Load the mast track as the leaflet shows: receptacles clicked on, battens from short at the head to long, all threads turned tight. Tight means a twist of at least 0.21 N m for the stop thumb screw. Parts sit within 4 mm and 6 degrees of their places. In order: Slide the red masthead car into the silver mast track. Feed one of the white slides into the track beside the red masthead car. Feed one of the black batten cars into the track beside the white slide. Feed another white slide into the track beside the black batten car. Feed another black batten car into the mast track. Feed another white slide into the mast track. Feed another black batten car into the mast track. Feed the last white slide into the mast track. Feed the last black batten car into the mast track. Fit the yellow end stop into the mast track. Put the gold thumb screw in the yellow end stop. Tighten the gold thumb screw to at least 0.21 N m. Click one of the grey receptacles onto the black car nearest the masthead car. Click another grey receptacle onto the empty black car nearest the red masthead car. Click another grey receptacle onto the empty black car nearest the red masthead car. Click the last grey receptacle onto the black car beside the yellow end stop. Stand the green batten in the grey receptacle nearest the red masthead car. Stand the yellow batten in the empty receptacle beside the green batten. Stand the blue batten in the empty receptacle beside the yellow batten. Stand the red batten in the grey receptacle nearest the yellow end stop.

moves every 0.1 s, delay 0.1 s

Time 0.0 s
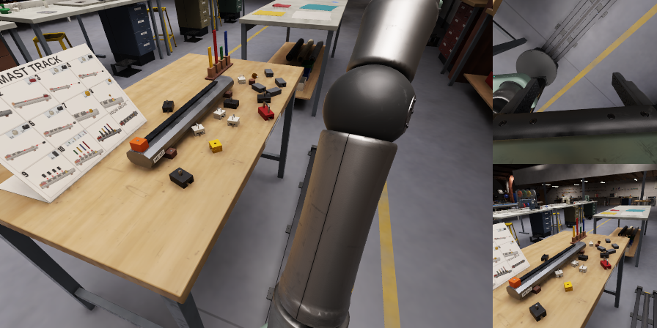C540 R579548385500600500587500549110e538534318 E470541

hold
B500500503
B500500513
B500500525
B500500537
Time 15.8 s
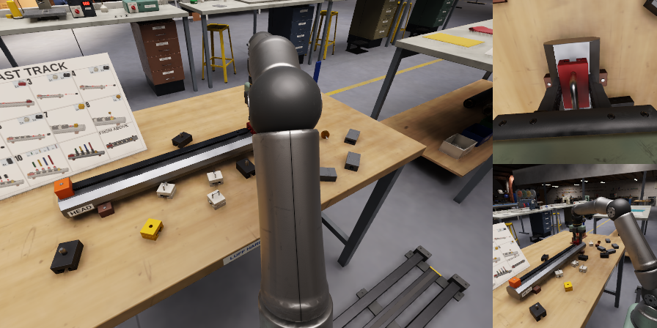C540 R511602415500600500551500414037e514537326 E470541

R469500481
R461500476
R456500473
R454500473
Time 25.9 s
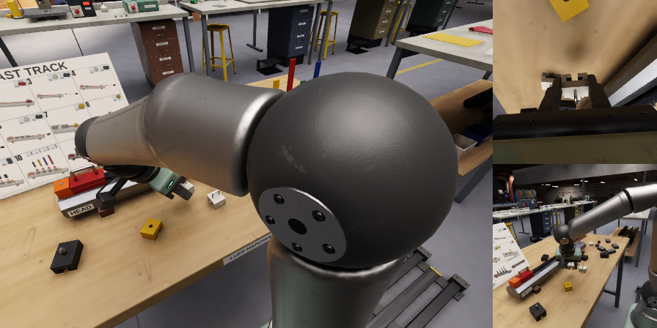C540 R465605350530589535425500566037e514521277 E470541

R522486507500533499500
R521487508500533499500
R521487510500533500500
R521487511500534500500
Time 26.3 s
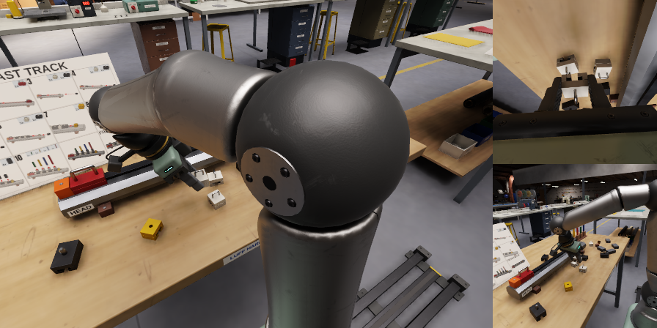C540 R474598353544589516467500594037e512522284 E470541

R520488512499533500500
R519489513499532500500e501504524
R518489514500532499500
R518489515500532499500
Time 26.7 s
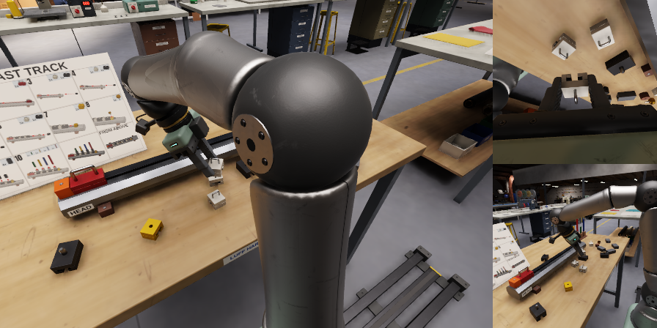C540 R484592359545589489524500597037e512524296 E470541

R516490515500532500500
R517490516500532500500
R516491517500532500500
R515492518500532500500
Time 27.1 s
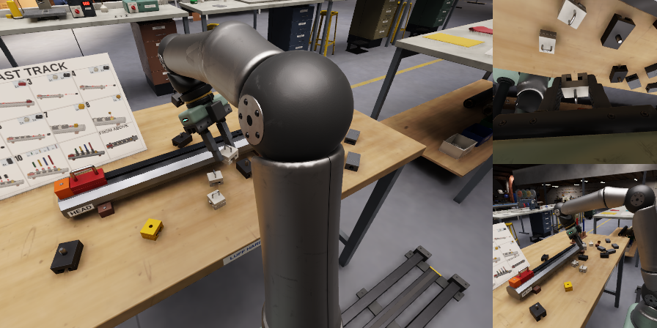C540 R491588365536589471562500578037e512526303 E470541

R514492519500531500500
R514493520500531500500
R515494522500533500500
R515495523500533500500
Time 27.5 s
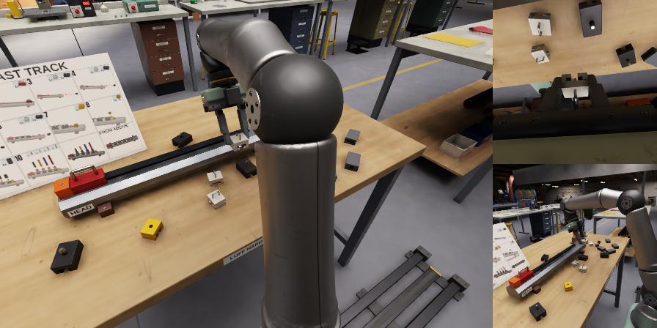C540 R498584374516589456594500533037e515531314 E470541

R513497524500533500500
R512498525500533500500
R513499527500532500500
R513501528500532500500
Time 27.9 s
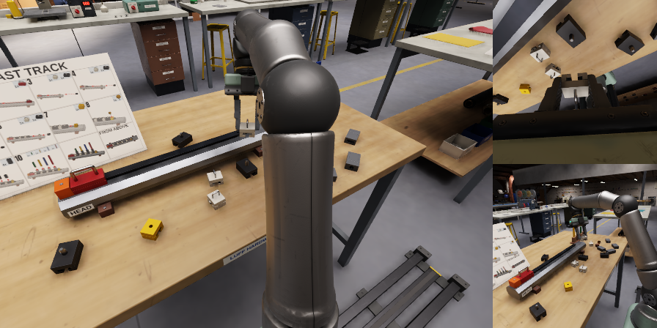C540 R503583384495589454599500489037e517534321 E470541

R511504529500533500500
R510506529500532500500
R510510531501531500500
R509517534501530500500
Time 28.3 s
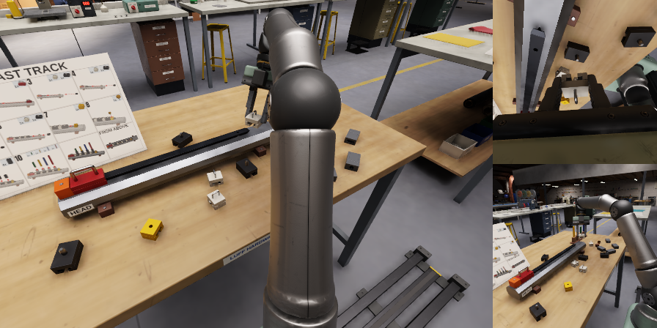C540 R508584396474588461582499443037e521539329 E470541

R506525535501526500500
R504532534500520500500
R502528525500511500500
R500520515501504500500
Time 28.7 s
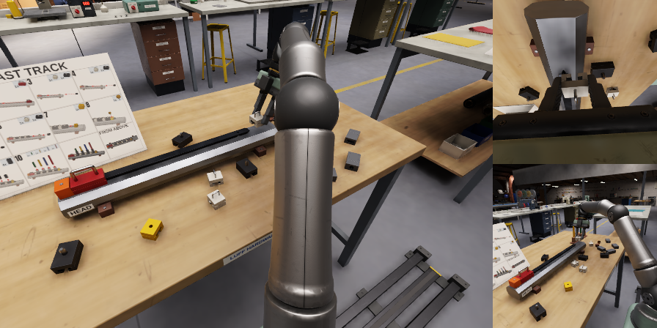C540 R512596413461588475553499415037e525547338 E470541

R499509506501501500500
R499504502
hold
hold
